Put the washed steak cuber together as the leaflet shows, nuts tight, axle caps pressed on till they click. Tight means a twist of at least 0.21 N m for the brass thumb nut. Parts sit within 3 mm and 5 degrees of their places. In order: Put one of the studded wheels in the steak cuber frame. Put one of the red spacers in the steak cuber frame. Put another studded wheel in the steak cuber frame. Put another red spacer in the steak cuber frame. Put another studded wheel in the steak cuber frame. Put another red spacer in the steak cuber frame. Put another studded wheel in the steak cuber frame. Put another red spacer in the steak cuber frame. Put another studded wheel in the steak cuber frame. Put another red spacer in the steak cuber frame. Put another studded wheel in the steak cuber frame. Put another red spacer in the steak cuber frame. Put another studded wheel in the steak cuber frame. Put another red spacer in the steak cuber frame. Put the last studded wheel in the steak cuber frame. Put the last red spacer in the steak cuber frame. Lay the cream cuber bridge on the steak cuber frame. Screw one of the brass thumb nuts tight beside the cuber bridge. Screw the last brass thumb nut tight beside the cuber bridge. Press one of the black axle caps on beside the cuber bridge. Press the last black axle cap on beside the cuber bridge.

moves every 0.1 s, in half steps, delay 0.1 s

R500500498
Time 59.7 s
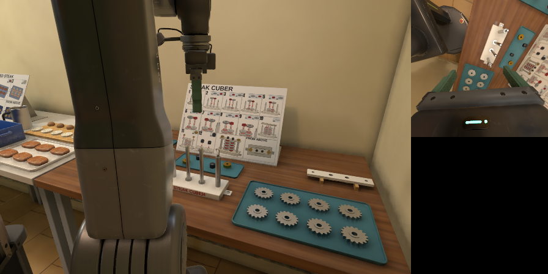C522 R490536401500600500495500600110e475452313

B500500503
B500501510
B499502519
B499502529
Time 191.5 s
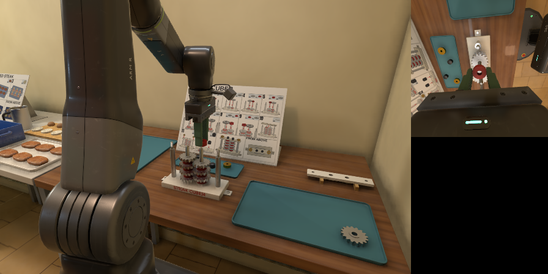C522 R491570419500600500463500407031e461455351

hold
hold
R500508498
R500518498
R500524498
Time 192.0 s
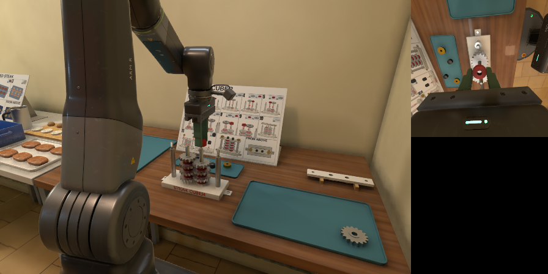C522 R491571419500600500463500407031e461455353

R500526498
R500536498
R500546498
R500540498
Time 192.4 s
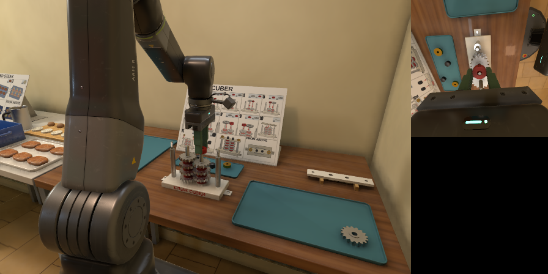C522 R491578418500600500463500407031e463457358

R500526498500502500515
R500512498
hold
hold
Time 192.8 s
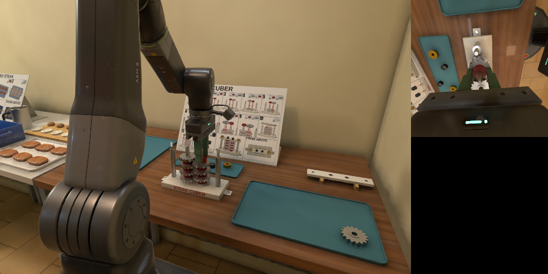C522 R491583418500600500462500407046e463458361

hold
hold
R505480497
R515464492
R548468480
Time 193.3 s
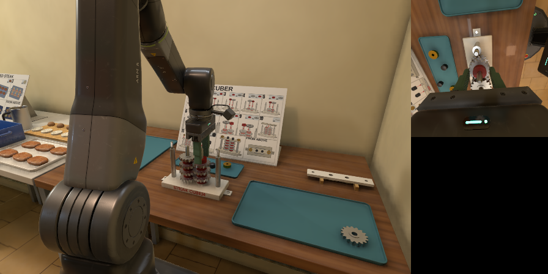C522 R492581418500600500462500407046e463457358

R581480467
R598492460500502500500
R601498456500506498520
R598506450498514498500
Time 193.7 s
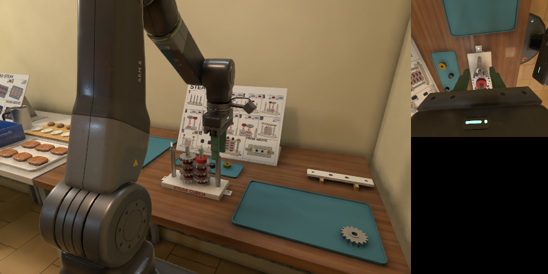C522 R509577411499600500461500408046e470457355

R594514445498524500500
R593520443500532500500
R591524440500538498500
R589526440498540498500
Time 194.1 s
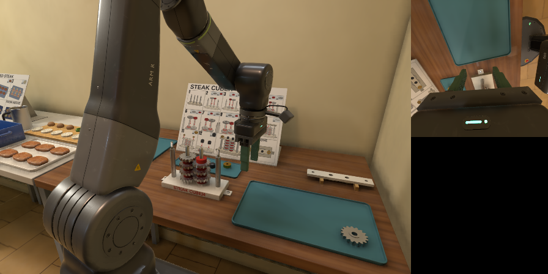C522 R530581399499600500444500417066e480459356

R589526440498540498500
R589526440500540498500
R589526440500540498500
R589524440498538498500
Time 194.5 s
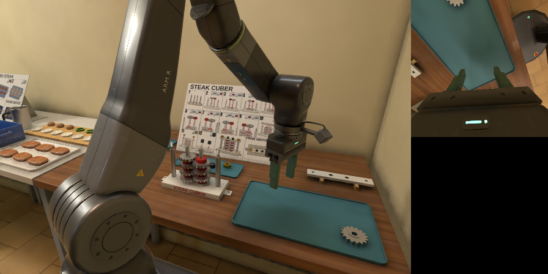C522 R549586386500600500422500437066e493463356

R589524440498538500500
R589526440500540500500
R587528442500540498500
R578534448498538498500
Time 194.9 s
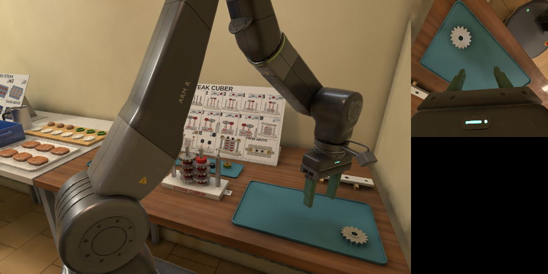C522 R569592373499600500407499463066e508469354

R564540456498534498500
R543536471500524498500
R523526484500516498500
R507514493
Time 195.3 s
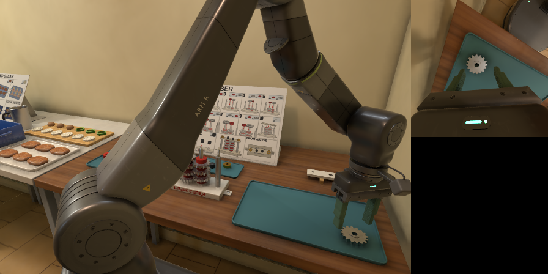C522 R582600365500600500401500484066e518476354

hold
R496498499500500500500
hold
R498500500
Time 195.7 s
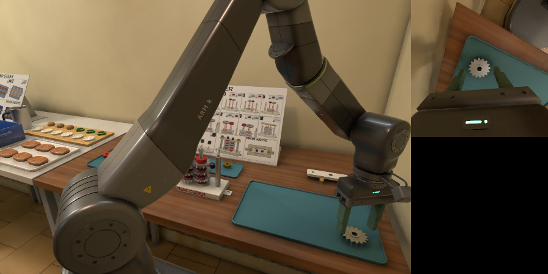C522 R582601365500600500401500486066e518476354

R500512498
R500522498
R498526498
R496522499
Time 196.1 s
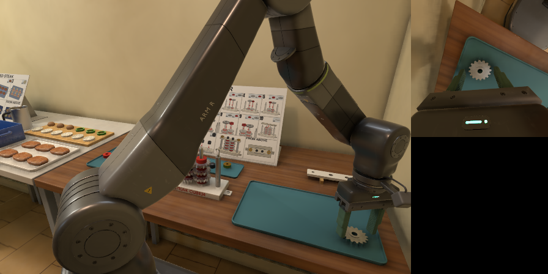C522 R583605364500600500401500486066e521478355

R498512500
R498502500
hold
R498498500500500500477
R498498500
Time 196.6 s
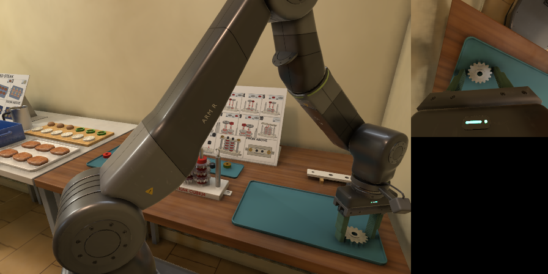C522 R582607365500600500401500486066e522479355

hold
hold
hold
hold
hold
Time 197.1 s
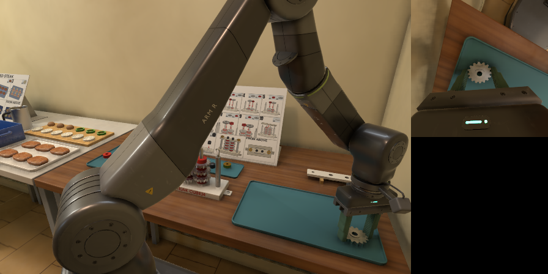C522 R582607365500600500401500486054e522479355

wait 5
R496480499
R491458503
R476438512500492500500
R455430525500484500500
R433438537500480500500
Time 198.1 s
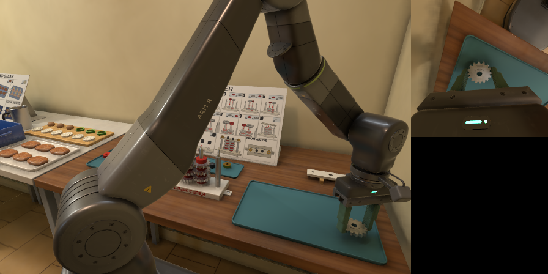C522 R579597367500600500402500482054e512472353

R417456545500476500500
R412466550500472500500
R412466550500472500500
R410466550500472500500
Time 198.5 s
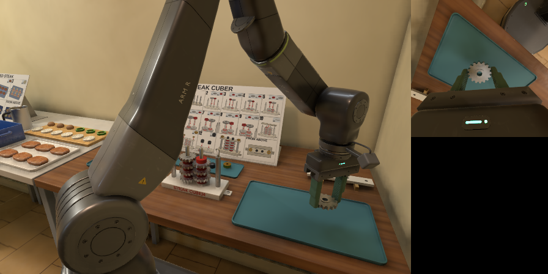C522 R562588377500600500407500464054e497464354

R410466550502472502500
R412466550502472502500
R412466550500472502500
R410466550500472500500
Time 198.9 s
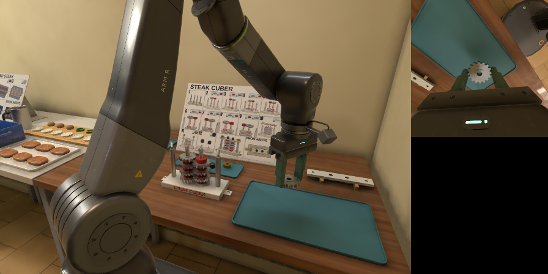C522 R543581388500600500417500445054e482459353

R410466550500472500500
R412466550502472502500
R412468550502472502500
R412468552500472502500
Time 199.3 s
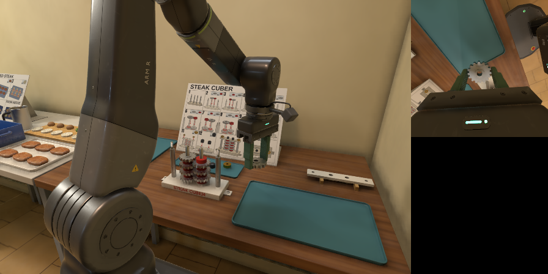C522 R524574399500600500430500428054e471455349

R412468552500472500500
R412472552502470500500
R412478552502472502500
R417492549500474502500
